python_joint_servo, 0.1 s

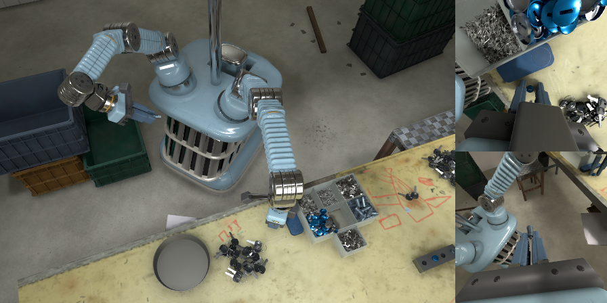R joints -32 45 -11 43 38 110 86, 471 85 127, -48 57 -67, 76 65 0, 10. L joints 15 34 -25 38 -2 99 70, 521 541 12, 0 -1 -100, 97 26 0, 22. Torso joints 252. Camera 942 622 1028, -46 -26 -85, -51 86 1
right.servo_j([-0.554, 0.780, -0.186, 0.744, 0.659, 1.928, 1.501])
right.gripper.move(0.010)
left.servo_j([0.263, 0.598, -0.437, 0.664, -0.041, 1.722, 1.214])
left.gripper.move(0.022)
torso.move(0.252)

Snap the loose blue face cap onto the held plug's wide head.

right.gripper.move(0.006)
left.servo_j([0.261, 0.599, -0.439, 0.663, -0.044, 1.724, 1.214])
left.gripper.move(0.016)
